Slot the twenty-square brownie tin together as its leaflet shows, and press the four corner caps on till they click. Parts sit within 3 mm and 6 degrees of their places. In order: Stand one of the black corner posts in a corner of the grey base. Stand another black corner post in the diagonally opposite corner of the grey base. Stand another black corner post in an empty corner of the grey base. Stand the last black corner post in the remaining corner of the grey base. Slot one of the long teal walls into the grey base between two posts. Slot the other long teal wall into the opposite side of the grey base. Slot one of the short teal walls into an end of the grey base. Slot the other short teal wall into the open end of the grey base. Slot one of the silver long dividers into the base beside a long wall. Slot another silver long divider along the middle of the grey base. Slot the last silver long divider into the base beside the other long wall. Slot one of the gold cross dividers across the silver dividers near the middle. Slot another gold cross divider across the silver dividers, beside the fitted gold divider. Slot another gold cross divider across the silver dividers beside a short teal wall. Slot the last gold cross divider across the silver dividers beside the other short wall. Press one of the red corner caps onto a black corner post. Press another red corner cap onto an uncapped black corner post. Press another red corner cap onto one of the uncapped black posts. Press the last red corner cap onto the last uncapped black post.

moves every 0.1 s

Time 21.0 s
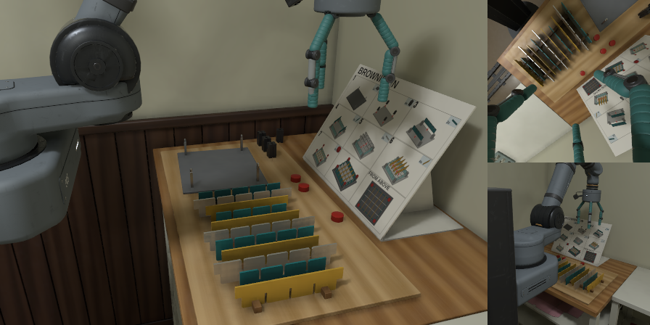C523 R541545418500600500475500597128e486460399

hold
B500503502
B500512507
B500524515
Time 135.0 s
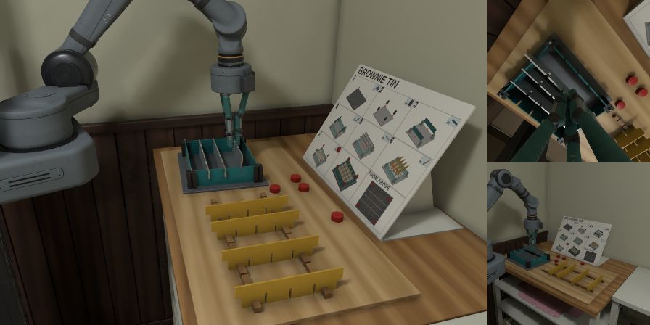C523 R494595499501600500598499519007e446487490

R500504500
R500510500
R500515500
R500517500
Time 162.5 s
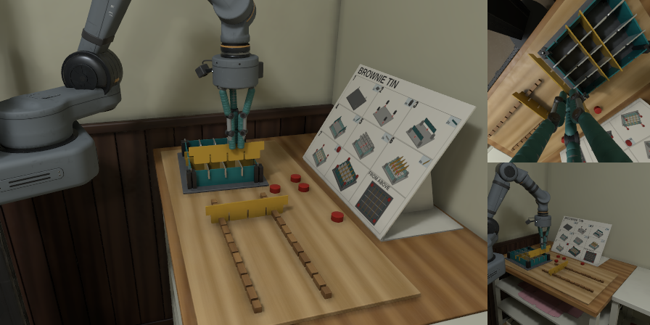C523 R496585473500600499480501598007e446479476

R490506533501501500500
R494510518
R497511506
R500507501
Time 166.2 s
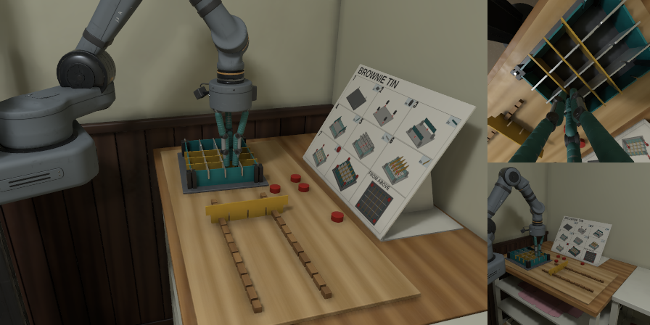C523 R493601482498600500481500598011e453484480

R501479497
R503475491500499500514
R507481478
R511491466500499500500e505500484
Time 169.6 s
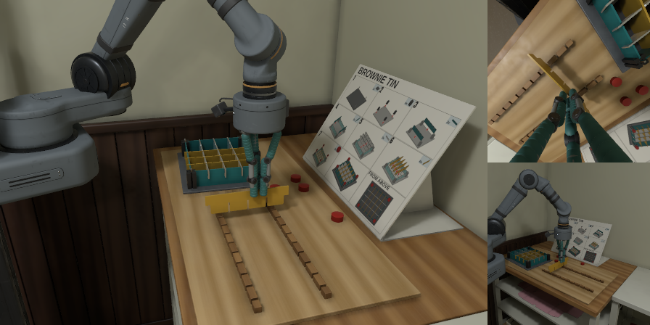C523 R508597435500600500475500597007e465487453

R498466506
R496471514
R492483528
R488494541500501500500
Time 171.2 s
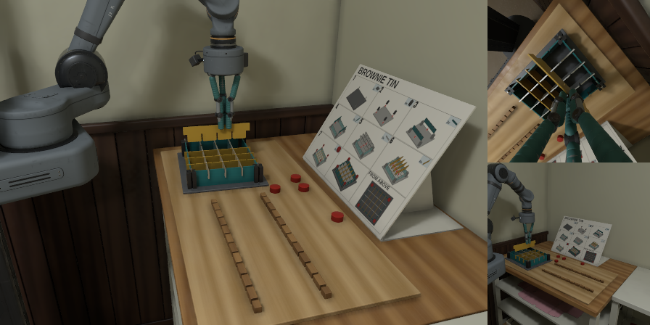C523 R488586508499600499480501598007e441481491

R494509520
R498511508
R500508501
hold
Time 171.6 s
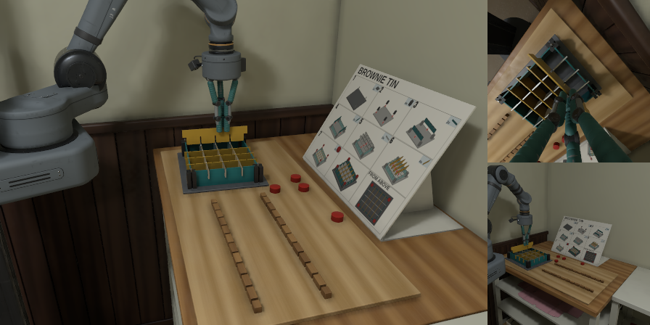C523 R487590512499600500481500598007e442483494

hold
hold
hold
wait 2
R501501500500500501500e500504502
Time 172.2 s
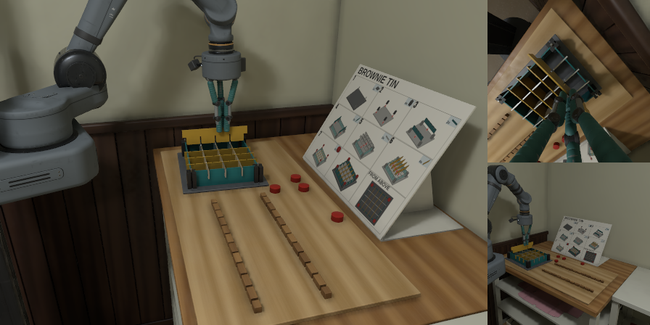C523 R487590512499600500481500598007e442483494

R501503500
R500504500500500501500
R500504500
R501504500
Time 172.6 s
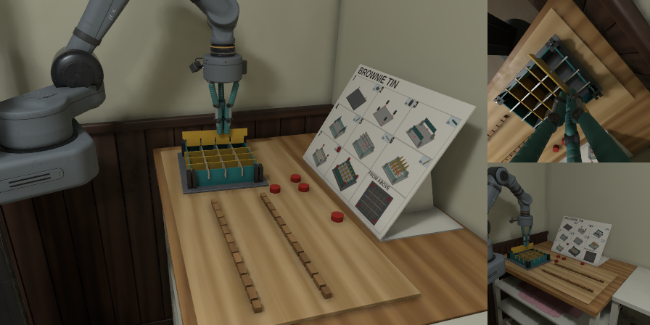C523 R487592512498600500481500598007e443484495

R500505500
hold
hold
hold
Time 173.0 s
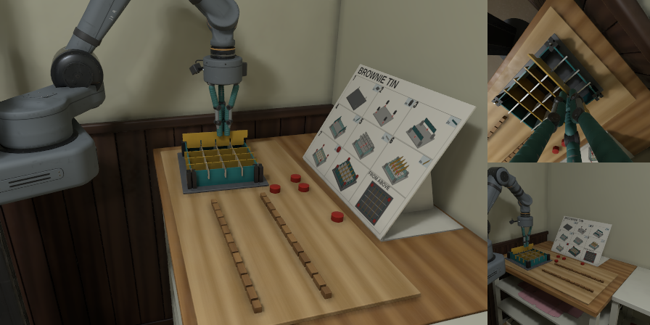C523 R487593512498600500481500598007e443485495

R500504500
R500510500500500499500
R500515500
R500517500
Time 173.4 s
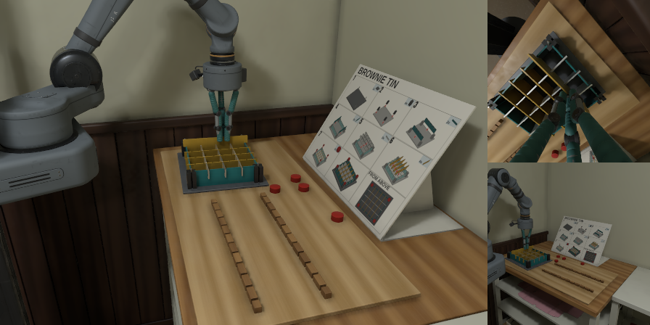C523 R487597512499600500481500598007e445486496

R500515500
R500511500
R500506500
hold
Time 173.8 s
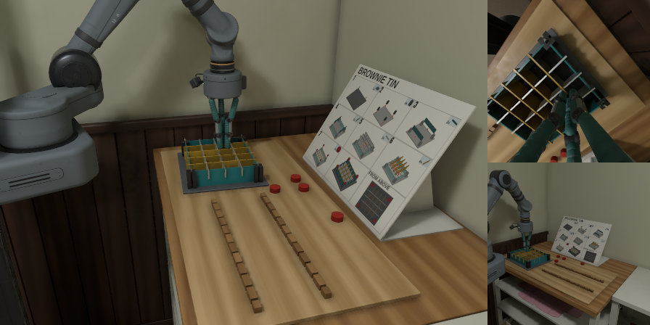C523 R487602512499600500481500598007e447488497

hold
R500501500500500500510
R500500500500500500504
hold
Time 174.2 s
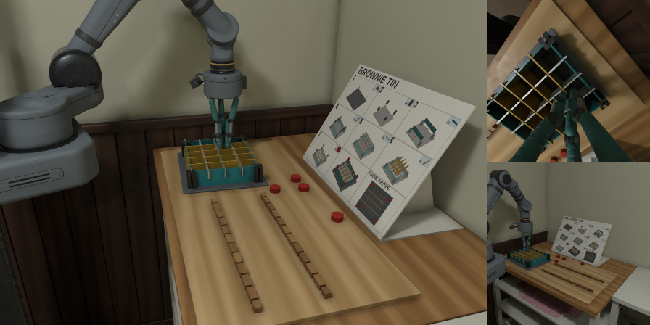C523 R487602512499600500481500598011e447488497

hold
R500497500
R500491500
R502483498
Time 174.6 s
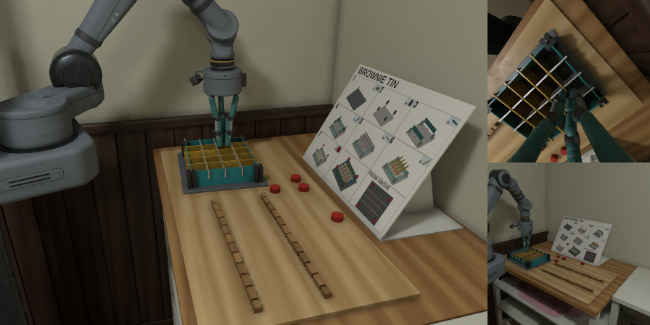C523 R487599512499600500481500598011e446487496

R506475495500501500500
R516476489500503500530
R528487480500505500500
R537497474500506500500
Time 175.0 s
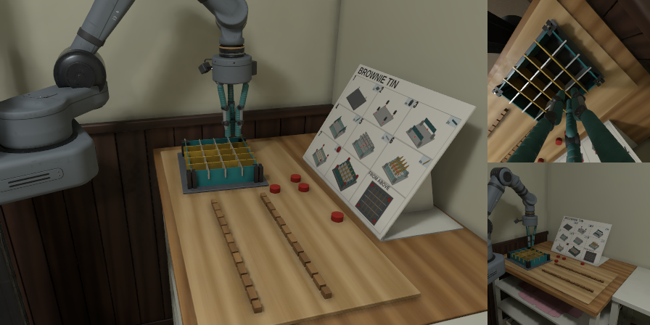C523 R496591506499600500486500599019e447485492

R542500471500507500500
R543500470500507500500
R542500470500507500500
R543501470500507500500
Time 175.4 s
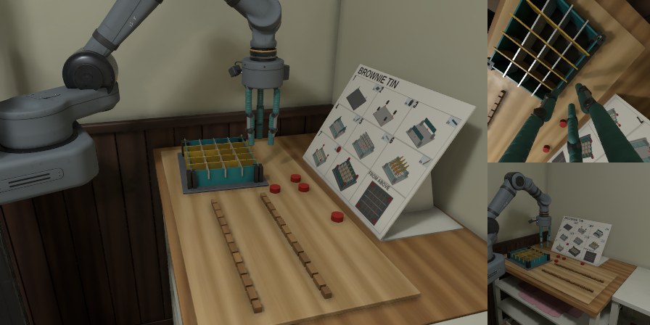C523 R515591493499600500497500600041e462489485

R543501470500508499500
R540502471500507499500
R536503474500506499500
R528512480500505499500
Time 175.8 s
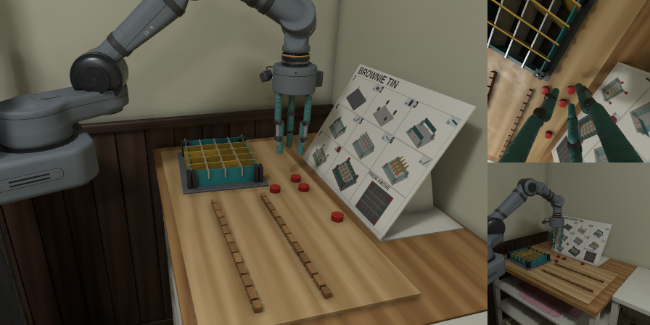C523 R531592480499600500507500600041e476496477

R516525490
R506528497
R501521500
R499512500
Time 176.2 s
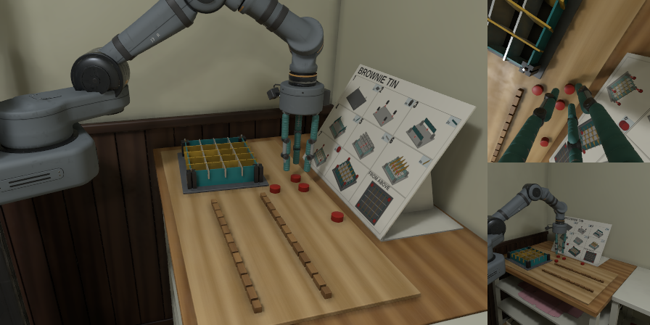C523 R534603479499600500508500600041e482502476

hold
R500501501
hold
hold
hold
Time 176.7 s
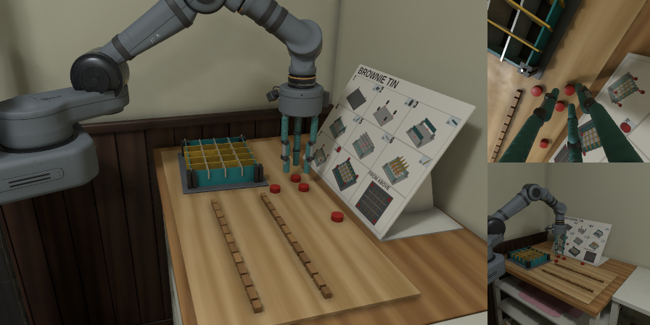C523 R534603479499600500508500600041e482503476

hold
hold
R500506501
R500512502500501500500
R500514502
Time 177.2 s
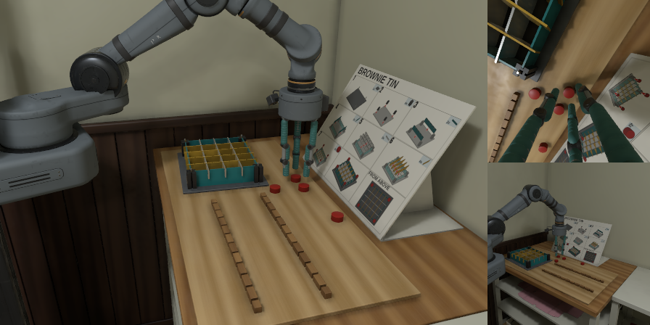C523 R534606479499600500509500600041e482504476

R501513500500500500476
R500508499
R500503499
hold
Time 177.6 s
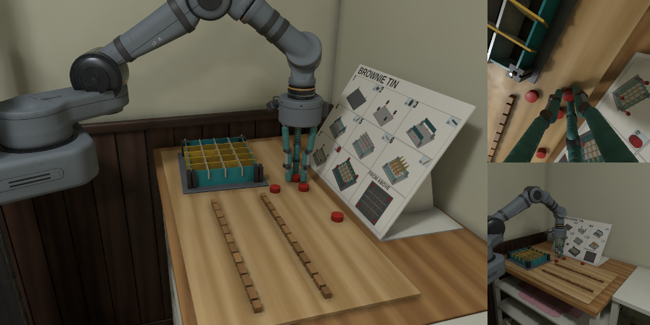C523 R534610479499600500509500600027e483506476

R500500501
hold
hold
R500500500500500500492
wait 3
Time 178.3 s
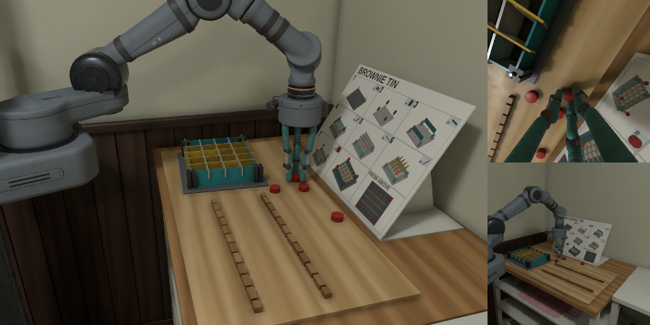C523 R534610479499600500509500600025e483506476

R500495500500500500490
R500488500
R500478500
R500470499
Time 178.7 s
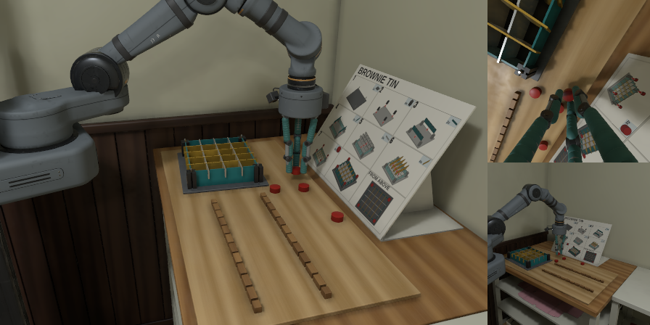C523 R534604479499600500509500600024e482503476

R500461499500500500500
R499456501
R495461507500501501500
R490472514500502501500
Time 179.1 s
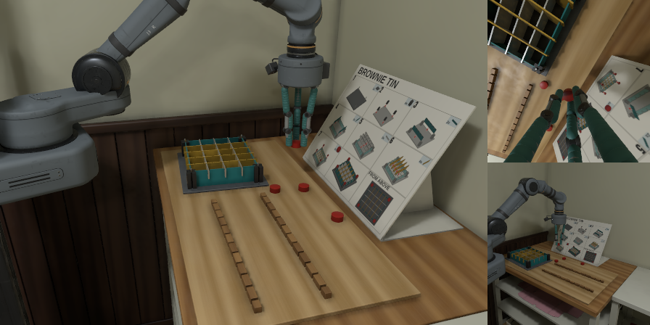C523 R533587480500600500510500600024e477496475

R481486525500504501500
R474496535500505500500e477494523
R471500540499506500500
R470500541499506500500
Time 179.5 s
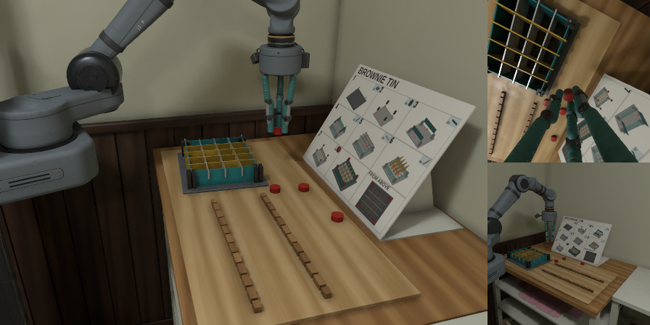C523 R523583494500600500517500599024e468492484

R471500540500506500500
R470500539501506501500
R470500540500506501500
R471500540500505500500
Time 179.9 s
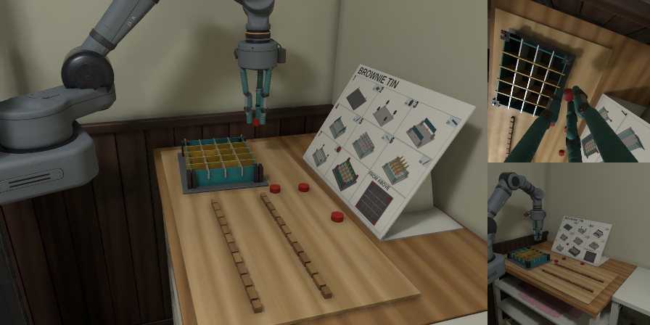C523 R510583512500600500526500597024e458490493

R473501537500505500500
R477503531501505501500
R485506520
R493509509500501500500
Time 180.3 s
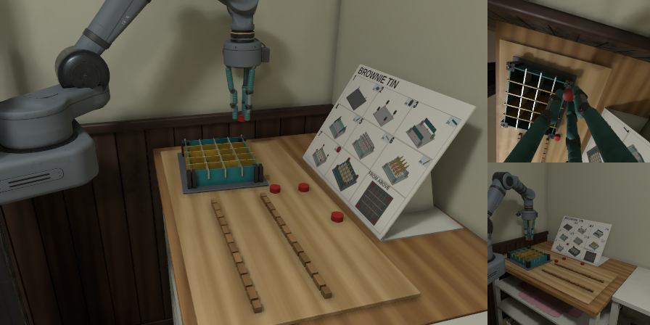C523 R500585525499600500532500595024e451490500

R498506503
hold
hold
hold
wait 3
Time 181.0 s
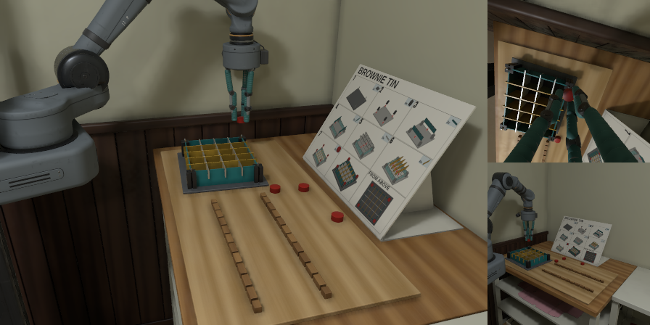C523 R500586526500600500532500595024e451490501

R500507500
R500514500
R500520500
R501521500500500499500
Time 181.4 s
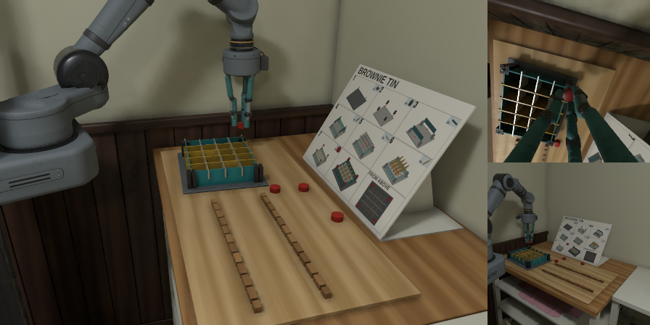C523 R500592526499600500532500595024e453492502

R500518500
R500513500
R500510500
R500509500
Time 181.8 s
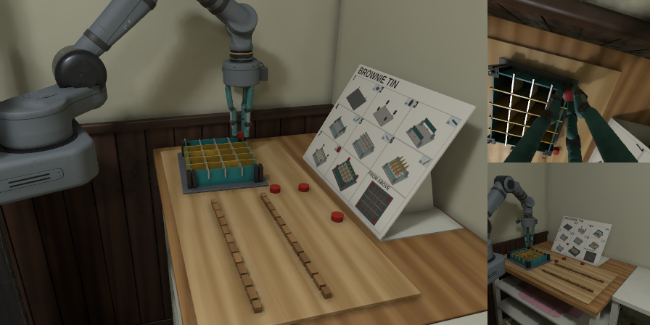C523 R500598526500600500532500595024e454494503

R501507500
R501507500
hold
hold
R501502500
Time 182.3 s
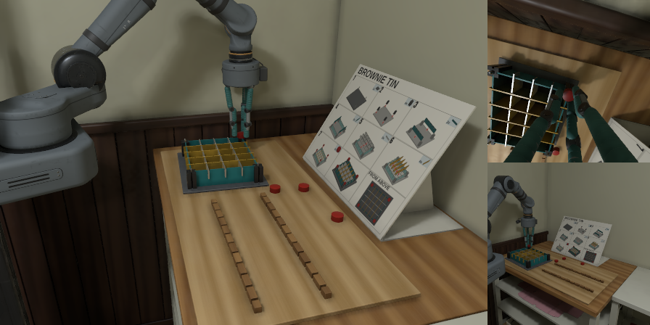C523 R500598526500600500532500595024e454494503

R501498500
hold
R501497500
R501497500500500500500
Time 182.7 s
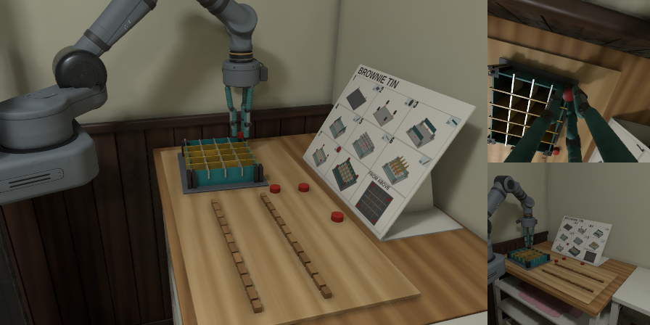C523 R500598526500600499532501595024e454494503

hold
hold
R500497500500500500513
hold
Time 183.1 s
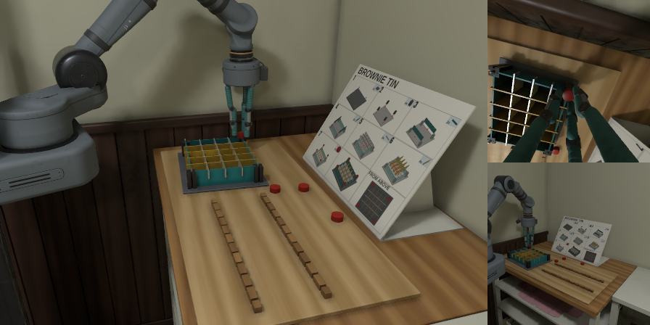C523 R500597526500600499533501595029e454494503

hold
hold
R500500500
R500495500
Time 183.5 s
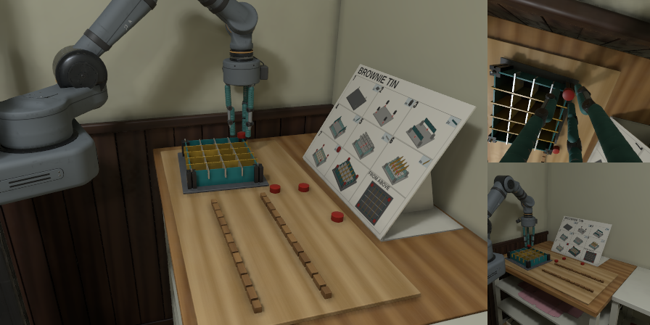C523 R500597526500600499533501595038e454494503

R501489498
R506484490
R512483481500501500504
R520489470500502500500
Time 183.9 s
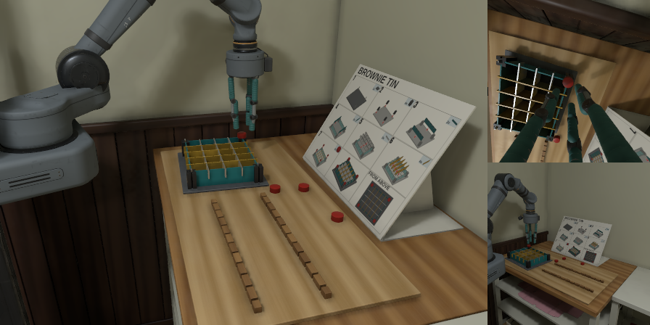C523 R504590520501600499533500594039e454491500

R525497461500502501500
R527501457500502501500
R528501456500502500500
R527500456500503500500
